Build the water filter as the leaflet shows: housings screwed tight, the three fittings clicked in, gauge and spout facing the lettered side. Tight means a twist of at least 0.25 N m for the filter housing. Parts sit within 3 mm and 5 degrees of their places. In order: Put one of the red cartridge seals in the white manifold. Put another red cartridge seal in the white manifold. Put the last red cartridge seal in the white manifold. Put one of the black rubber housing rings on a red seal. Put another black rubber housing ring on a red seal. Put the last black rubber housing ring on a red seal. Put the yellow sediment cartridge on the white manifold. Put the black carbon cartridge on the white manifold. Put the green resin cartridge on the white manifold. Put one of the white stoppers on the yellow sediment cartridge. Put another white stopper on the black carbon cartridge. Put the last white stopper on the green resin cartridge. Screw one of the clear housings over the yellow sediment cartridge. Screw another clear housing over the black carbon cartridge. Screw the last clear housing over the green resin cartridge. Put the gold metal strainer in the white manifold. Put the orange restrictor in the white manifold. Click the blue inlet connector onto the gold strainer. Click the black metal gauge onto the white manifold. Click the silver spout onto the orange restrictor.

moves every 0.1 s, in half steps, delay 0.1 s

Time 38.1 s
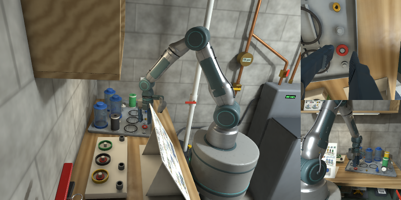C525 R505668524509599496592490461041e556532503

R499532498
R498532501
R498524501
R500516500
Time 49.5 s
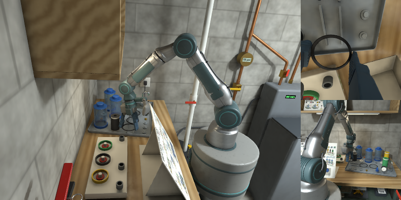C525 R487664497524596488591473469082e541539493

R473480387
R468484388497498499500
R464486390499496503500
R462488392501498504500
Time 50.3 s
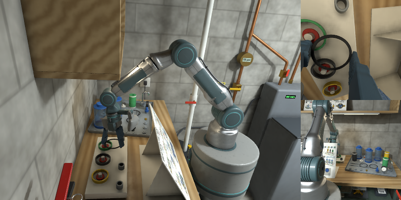C525 R472660448523597491592475471082e535545469

R479506389
R486510387501500504500
R489512390503502503500
R493512397
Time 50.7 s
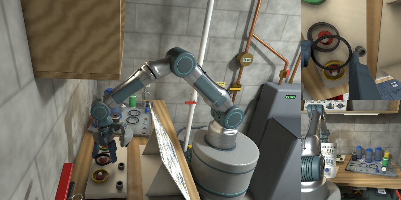C525 R468662423521598495593478470082e532553456

R496510420501500502500
R498506446
R500502475
hold
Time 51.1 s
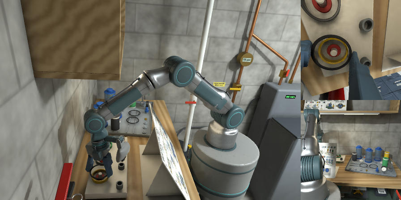C525 R467664410521598496593479470082e530558449

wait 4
R503496501
hold
R503496503
hold
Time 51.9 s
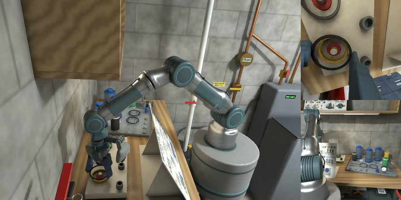C525 R467664410521598495593479470082e530557449

hold
hold
R504508501
R505518503
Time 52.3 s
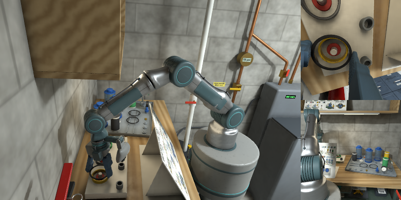C525 R467665411521598495593479470082e530558449

R505522503
R503516501500500500508
R503508501
hold
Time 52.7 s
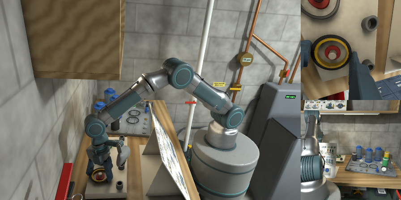C525 R467669411521598495593478470090e529559448

hold
hold
R504496501
R506496500
hold
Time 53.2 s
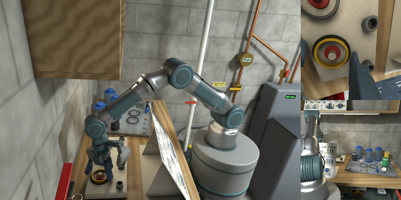C525 R468669411521598495593478470090e529559448

hold
hold
R502480512501500502500
R503464529
R506460565501498502500
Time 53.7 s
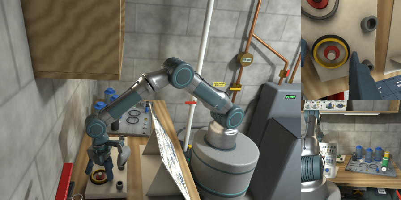C525 R467666412520598495593479470090e531556450

R510468598503498501500
R512472615
R514472621501500502500
R516474621
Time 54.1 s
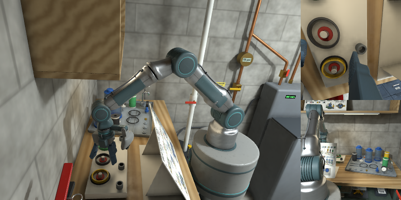C525 R469660434519598496594480471090e535547462

R518474620
R518474620501500502500
R518472620
R521472621500502500500
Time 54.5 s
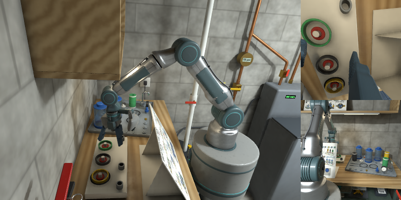C525 R472655460517598495594482471090e541539475

R520474619500502500500
R519476620500502500500
R520478622500502500500
R522482621
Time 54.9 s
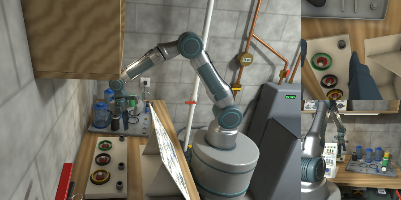C525 R476650486517598493594482470090e546535487

R523486621501502502500
R526494622
R528504621500500500500
R530522614
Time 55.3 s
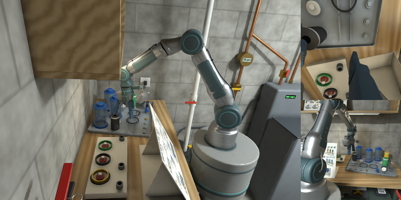C525 R481648512516598492593482469090e549535499

R532540607503500497500
R535562592
R534574577503498497500
R529564556503498497500
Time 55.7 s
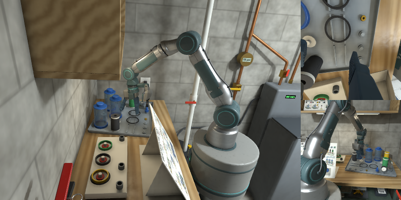C525 R488659534518598492593481469090e546540510

R520544535504498499500
R511522515
hold
hold
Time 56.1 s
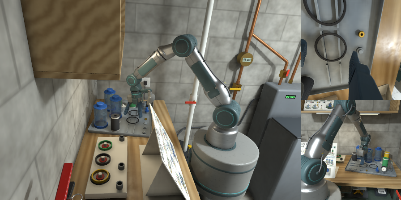C525 R492667541519598494593480470090e544542513

hold
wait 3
R501498497
hold
R501498497
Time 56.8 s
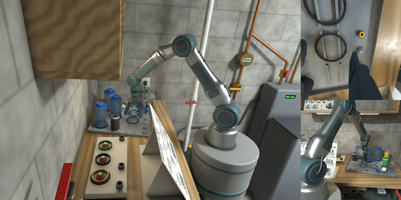C525 R491667541519598494593480470090e544542513

hold
hold
R497512499
R496524499
R496532499499498498500
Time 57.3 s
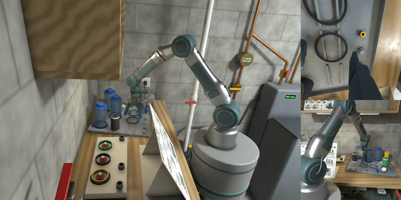C525 R490670541519598494593480470090e542544513

R498532501
R500526500
R500516500
R502506499
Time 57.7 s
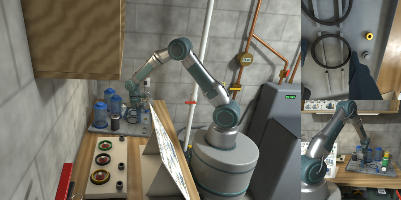C525 R490676541520598494593479471090e539548515

hold
hold
R502498499500500500490
hold
hold
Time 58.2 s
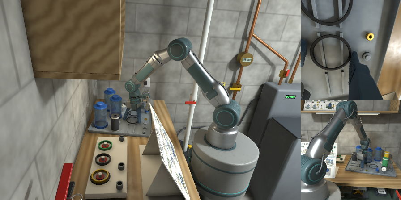C525 R490677541520598494593479471090e539548515

hold
R503498497
R501490497
R500482500
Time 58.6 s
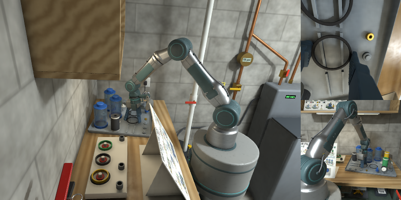C525 R490676541519598494593480471082e539547514

R500474500
R502474499
R501482497
hold
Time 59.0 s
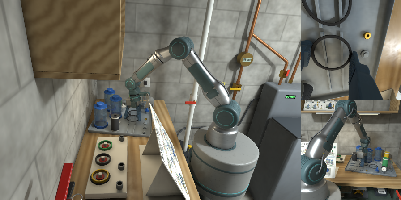C525 R490672541519598494593480471082e541545514

R502498499
hold
hold
hold
R500478487500502500500
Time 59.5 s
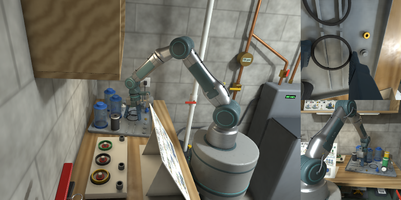C525 R490672541520598494593479471082e541545514

R495458472503502501500
R489436447503504501500
R486422425503504501500
R483418411503504501500
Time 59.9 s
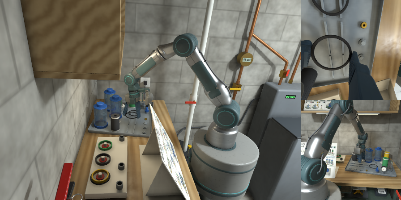C525 R488659530519598495593481468082e546539506

R480424403501506502500
R474442395
R470462388500502500500
R466490385
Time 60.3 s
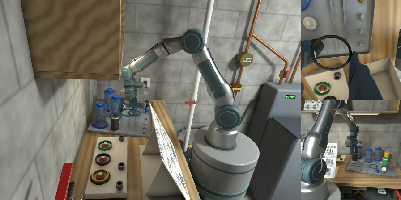C525 R482647508518598496592482465082e550534494

R466516385497498499500
R464536387
R464542390497496499500
R468542388497496499500
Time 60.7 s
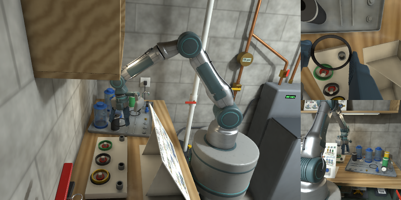C525 R474653483519598497592481467082e542539484

R472538385
R474532382496498501500
R477528381
R480524382496498501500
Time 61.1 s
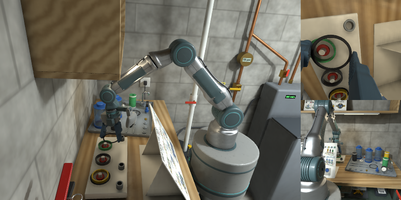C525 R468660458520598496593480469082e534546472

R484518389
R489514413
R493510439
R497504470
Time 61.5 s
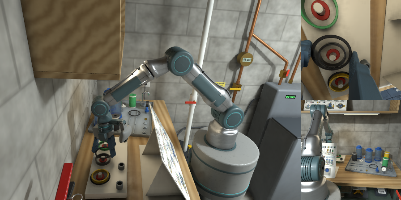C525 R465664438520598496593480469082e530552462

hold
R503498501498498501500
R503498503
hold
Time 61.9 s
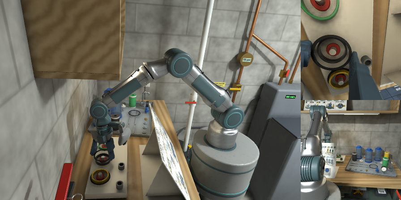C525 R464664437520598495593480470082e530552462

hold
hold
R503496503
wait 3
R503510501
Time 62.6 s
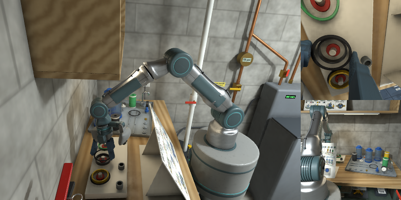C525 R465664437520598495593480470082e530552462

R501520502501500502500
R501522502
R503518501501500502507
hold
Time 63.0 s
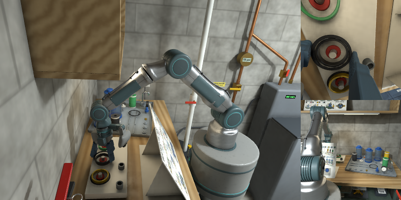C525 R464668437519598495593480470082e529554462

R503500501
hold
hold
R504496501
R506496500
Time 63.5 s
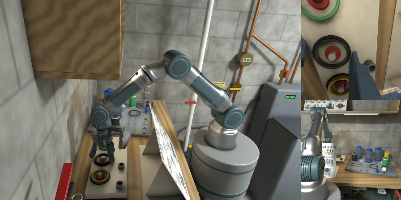C525 R464669437519598496594481470089e529554461

hold
hold
hold
R503476503
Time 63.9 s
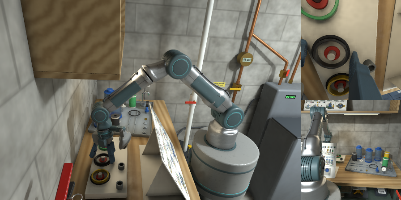C525 R465669437519598496594481470089e529554461

R505452509
R510430531
R513422557
R519430582
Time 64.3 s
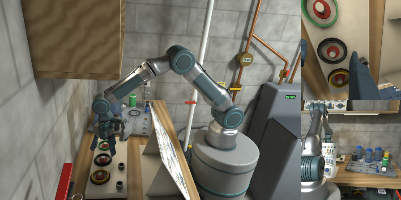C525 R466656444518598495594481470089e535546466

R523450602
R526468611
R528480615
R528488617
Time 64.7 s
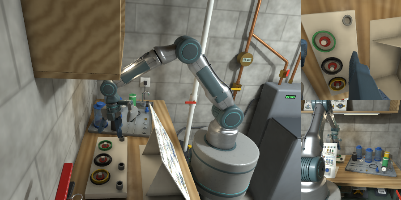C525 R471649467518598495594481470089e542539477

R526494617
R526496617
R528498617501502497500
R528498617
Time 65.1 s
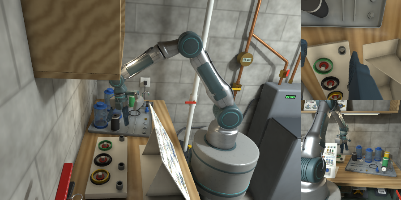C525 R476648492519598494593480470089e545536488

R527498617500500500500
R528498617
R527498617
R525500618
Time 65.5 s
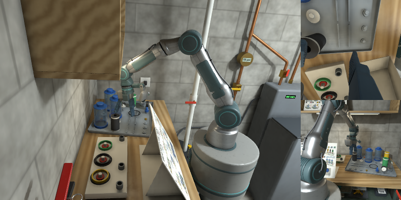C525 R482648517519598493593480470089e548536499

R525502618
R527504615
R527510615
R526522613
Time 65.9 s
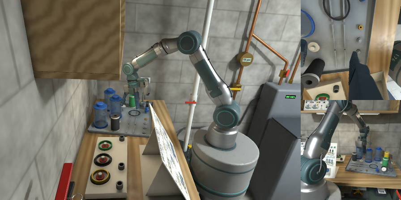C525 R487649543519598493593480470089e548538511

R524534608
R521554592
R517568572
R510564543
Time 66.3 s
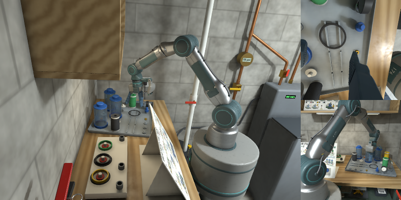C525 R492661564519598493593480470089e546546523

R506550517
R501526502
R499508498
hold
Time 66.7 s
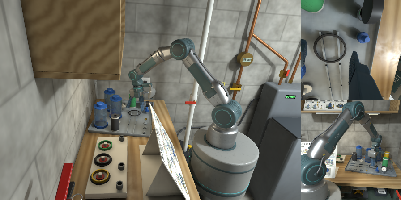C525 R492668566519598494593480470089e543549526

R501498497500500500500
hold
R501500497
R499510496
R494522496
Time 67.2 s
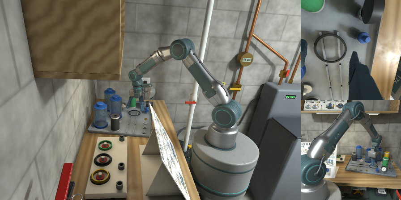C525 R492669566519598494593480470089e543550526

R494530496
R497530497
R497522499
R499516498
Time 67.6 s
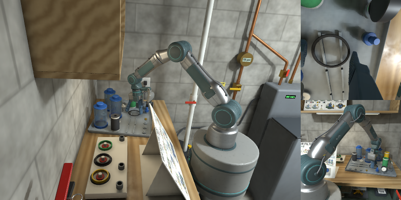C525 R491675566519598494593480470089e540554527

R499506498
hold
R501496497500500500490
R501498497
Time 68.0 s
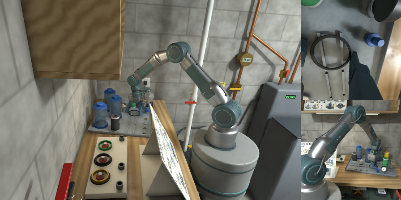C525 R490676566519598494593480470089e540554527

hold
hold
R502496499
R502490499
